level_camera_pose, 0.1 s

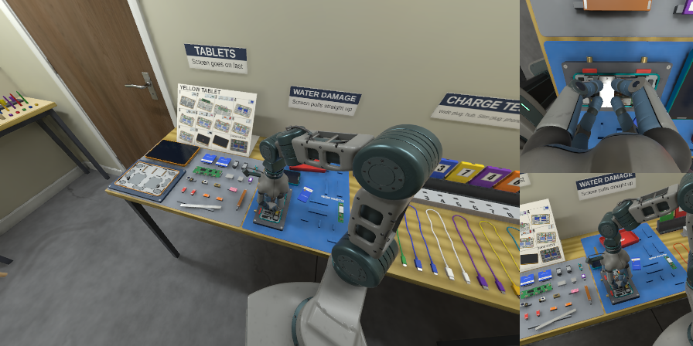R 45 590 417, 0 100 -1, 88 0 47, 26, tips 0 -21 162, 25 0 161, 0 25 161, -22 0 161. Base. Camera 633, 0 72 70, 100 0 0
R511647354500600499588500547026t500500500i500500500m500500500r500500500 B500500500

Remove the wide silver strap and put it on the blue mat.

R511646355500600500588500547012t500521491i489500496m500485494r513500494
